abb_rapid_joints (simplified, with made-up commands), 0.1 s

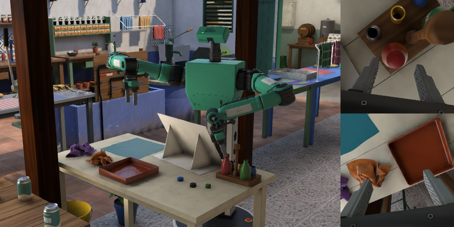R joints 118 57 -106 107 -73 93 -98, 544 -315 377, -1 0 -100, 56 83 0, 79. L joints 90 39 -108 108 87 -90 8, 509 216 143, -14 26 -96, 88 47 0, 55. Torso joints 698. Base. Camera 2605 886 887, -88 -41 -24, -42 91 -1
T_ROB_R: MoveAbsJ [117.6,57.2,-105.8,106.5,-73.4,93.4,-98.5], v10, fine, tool0;
T_ROB_R: g_MoveTo 78.8;
T_ROB_L: MoveAbsJ [90.3,38.9,-108.0,108.0,86.8,-90.0,7.6], v10, fine, tool0;
T_ROB_L: g_MoveTo 55.0;
Set_torso [697.8];
Set_base [0.0,0.0,0.0];

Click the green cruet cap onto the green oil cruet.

T_ROB_L: MoveAbsJ [91.0,37.8,-106.4,104.7,89.5,-91.4,9.6], v150, fine, tool0;
